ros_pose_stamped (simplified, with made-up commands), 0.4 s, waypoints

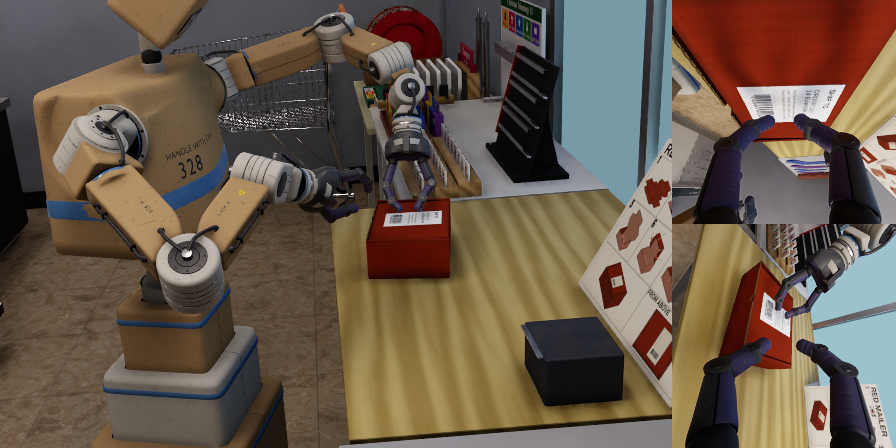R 405 -4 168, 45 80 -40, 59 8 80, 29, tips 0 -24 146, 0 22 147. L 475 135 107, 5 -51 -86, 100 9 1, 21, tips 0 20 147, 0 -18 147. Base. Camera 734 -1489 669, -23 91 -34, 97 22 -7
right_pose: {position: {x: 0.4054, y: -0.0039, z: 0.1677}, orientation: {x: 0.405, y: 0.733, z: 0.546, w: 0.005}}
right_gripper: {position: 0.0293}
right_thumb: {thumb_x: 0.0000, thumb_y: -0.0236, thumb_z: 0.1464}
right_index: {index_x: 0.0000, index_y: 0.0223, index_z: 0.1469}
left_pose: {position: {x: 0.4747, y: 0.1355, z: 0.1070}, orientation: {x: 0.650, y: 0.712, z: -0.176, w: 0.199}}
left_gripper: {position: 0.0214}
left_thumb: {thumb_x: 0.0000, thumb_y: 0.0196, thumb_z: 0.1466}
left_index: {index_x: 0.0000, index_y: -0.0184, index_z: 0.1471}
base: {forward: 0.0000, left: 0.0000, turn_left: 0.000}

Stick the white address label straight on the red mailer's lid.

right_pose: {position: {x: 0.4052, y: -0.0134, z: 0.1701}, orientation: {x: 0.395, y: 0.727, z: 0.562, w: 0.004}}
right_thumb: {thumb_x: 0.0000, thumb_y: -0.0235, thumb_z: 0.1464}
right_index: {index_x: 0.0000, index_y: 0.0220, index_z: 0.1467}
left_pose: {position: {x: 0.4622, y: 0.1304, z: 0.0885}, orientation: {x: 0.649, y: 0.715, z: -0.176, w: 0.192}}
left_gripper: {position: 0.0210}
left_thumb: {thumb_x: 0.0000, thumb_y: 0.0193, thumb_z: 0.1465}
left_index: {index_x: 0.0000, index_y: -0.0187, index_z: 0.1471}
base: {forward: -0.0002, left: 0.0001, turn_left: 0.000}
